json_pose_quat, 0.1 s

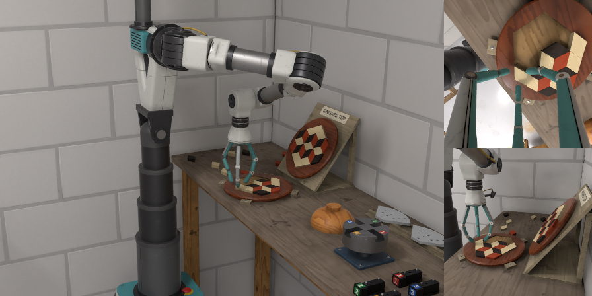R 261 -131 843, -2 1 -100, 49 -87 -2, 43, tips 0 -28 199, 24 14 200, -24 14 199. Base. Camera -618 -1912 1596, 40 87 -30, 91 -42 0
{"arm": {"position": [0.261, -0.131, 0.843], "rotation": [0.006, -0.967, -0.256, 0.009], "gripper": 0.043, "thumb": [0.000, -0.028, 0.199], "index": [0.024, 0.014, 0.200], "middle": [-0.024, 0.014, 0.199]}, "base": [0.000, 0.000, 0.000]}

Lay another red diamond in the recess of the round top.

{"arm": {"position": [0.264, -0.128, 0.850], "rotation": [0.007, -0.964, -0.264, 0.004], "index": [0.023, 0.015, 0.199], "middle": [-0.023, 0.015, 0.200]}}
